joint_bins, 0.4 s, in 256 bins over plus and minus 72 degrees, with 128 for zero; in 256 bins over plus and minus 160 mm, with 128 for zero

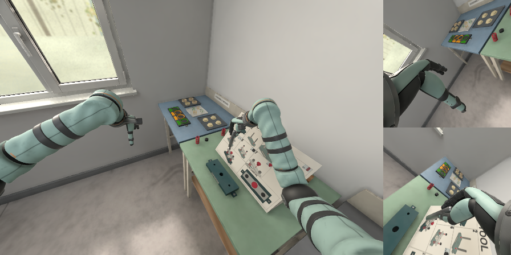R joints 40 31 3 103 78 -124 52, 541 -282 1062, -1 4 -100, 99 16 0, 9, tips 13 29 104, 17 49 105, 4 50 105. L joints 70 51 -46 105 88 -110 95, 541 153 1114, 0 0 -100, -100 0 0, 81, tips 13 10 103, 18 -89 104, 3 -90 105. Torso joints 312. Base. Camera 114 -14 1455, 78 -13 -61, -15 -99 1

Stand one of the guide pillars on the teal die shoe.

119 117 115 121 99 159 105 0 128 128 128 128 128 128 128 128 128 128 128 128 128 128 128 128 255 128 128 128 128 128 128 128 128 128 128 128 128 128
